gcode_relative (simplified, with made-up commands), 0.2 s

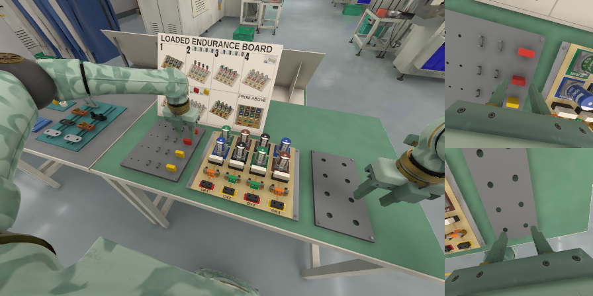R 418 -284 103, 0 0 -100, 0 -100 0, 49. L 525 283 53, 0 0 -100, 0 -100 0, 43. Base. Head 17 50. Camera 146 23 495, 62 19 -76, 29 -96 0

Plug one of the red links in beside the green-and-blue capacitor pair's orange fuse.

T2 G91 G1 X-0.9 Y-0.4 Z-7.1 A0.0 B0.0 C0.5 S42.6
